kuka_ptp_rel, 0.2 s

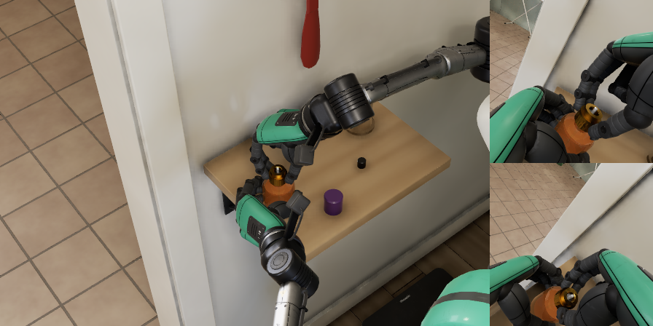R joints 78 33 -71 113 41 -88 65, 503 -38 86, 4 2 -100, 99 12 4, 22, tips 15 24 124, 25 61 125, 7 61 125, -10 40 60, -21 40 54. L joints 49 47 -70 115 -2 -28 135, 504 -39 39, 19 -90 -40, -98 -20 -2, 44, tips 15 -14 124, 22 -72 125, 4 -74 126, -12 -73 122, -27 -88 109. Torso joints 229. Camera -20 659 1083, 43 -51 -74, -80 -59 -6

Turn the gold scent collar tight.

R: PTP_REL {A1 1.23, A2 -7.92, A3 -1.70, A4 -5.37, A5 -4.03, A6 -15.77, A7 19.66}
R: GRIP(6.6)
R: SET_index({index_x -0.8, index_y 0.9, index_z 0.5})
R: SET_ring({ring_x 0.1, ring_y 0.9, ring_z -1.8})
R: SET_little({little_x -0.1, little_y 0.5, little_z -1.1})
L: PTP_REL {A1 0.10, A2 0.01, A3 -0.02, A4 0.09, A5 0.09, A6 -0.10, A7 -0.05}
L: GRIP(29.8)
